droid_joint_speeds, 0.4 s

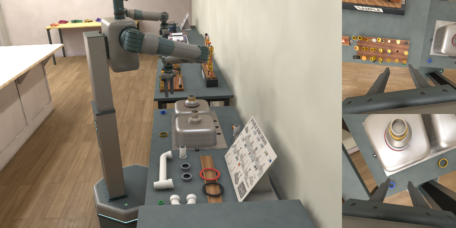R joints 74 -1 -110 107 -111 77 -15, 380 107 188, -1 -1 -100, -78 -62 1, 63. L joints 117 75 -119 109 95 -85 -154, 505 500 427, 0 0 -100, -11 -99 0, 67. Torso joints 850. Base. Camera -315 -1858 984, 31 86 -42, 93 -35 -4

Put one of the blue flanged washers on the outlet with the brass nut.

[-0.32, -0.38, -0.14, -0.66, -0.13, -0.15, -0.14, 0.51, 0.00, 0.00, 0.00, 0.00, 0.00, 0.00, 0.00, 0.48, 0.000, 0.000, 0.000, 0.000]
